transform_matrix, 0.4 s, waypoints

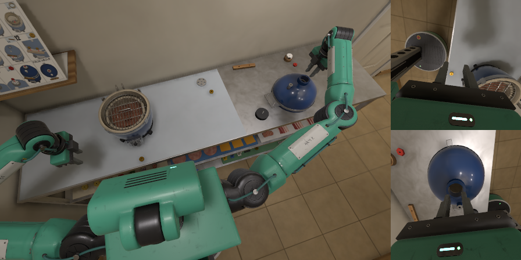R 508 -830 202, 1 0 -100, -100 -4 -1, 26. L 370 308 253, 0 1 -100, 100 1 0, 35. Base. Camera 45 -76 940, 40 -11 -91, -29 -96 -1
right matrix: 0.044 -0.999 0.007 0.508 -0.999 -0.044 0.004 -0.830 -0.003 -0.007 -1.000 0.202; gripper: 0.026
left matrix: -0.006 1.000 -0.003 0.370 1.000 0.006 0.005 0.308 0.005 -0.003 -1.000 0.253; gripper: 0.035
base: 0.000 0.000 0.000

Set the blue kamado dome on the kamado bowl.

right matrix: 0.044 -0.999 0.005 0.507 -0.999 -0.044 0.006 -0.829 -0.005 -0.005 -1.000 0.201; gripper: 0.088
left matrix: -0.006 1.000 -0.003 0.370 1.000 0.006 0.004 0.308 0.004 -0.003 -1.000 0.252
